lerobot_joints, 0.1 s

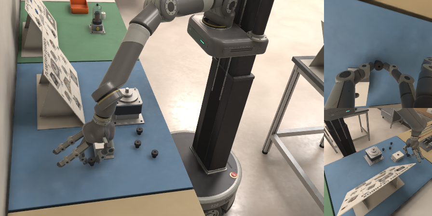R joints -22 78 26 52 -55 57 36, 714 390 46, 17 0 -99, 99 0 17, 22, tips 0 -22 176, 30 122 160, 0 23 182, -30 126 155. Torso joints 884. Base. Camera 960 1364 1044, -37 -72 -59, -92 37 12
{"j1.pos": -21.5, "j2.pos": 78.3, "j3.pos": 25.5, "j4.pos": 51.5, "j5.pos": -54.9, "j6.pos": 57.3, "j7.pos": 35.9, "grip.pos": 14, "thumb_x.pos": 0.0, "thumb_y.pos": -21.8, "thumb_z.pos": 175.5, "index_x.pos": 30.3, "index_y.pos": 121.6, "index_z.pos": 159.8, "middle_x.pos": 0.0, "middle_y.pos": 23.4, "middle_z.pos": 182.1, "ring_x.pos": -30.3, "ring_y.pos": 126.1, "ring_z.pos": 155.5, "t1.pos": 884.4, "forward.pos": 0.0, "left.pos": 0.0, "turn_left.pos": 0.0}

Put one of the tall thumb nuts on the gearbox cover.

{"j1.pos": -19.8, "j2.pos": 71.6, "j3.pos": 25.3, "j4.pos": 61.2, "j5.pos": -54.5, "j6.pos": 54.9, "j7.pos": 39.2, "grip.pos": 4, "thumb_x.pos": 0.0, "thumb_y.pos": -14.5, "thumb_z.pos": 173.1, "index_x.pos": 30.3, "index_y.pos": 125.2, "index_z.pos": 156.2, "middle_x.pos": 0.0, "middle_y.pos": 12.5, "middle_z.pos": 179.1, "ring_x.pos": -30.3, "ring_y.pos": 126.1, "ring_z.pos": 155.6, "t1.pos": 884.5, "forward.pos": 0.0, "left.pos": 0.0, "turn_left.pos": 0.0}
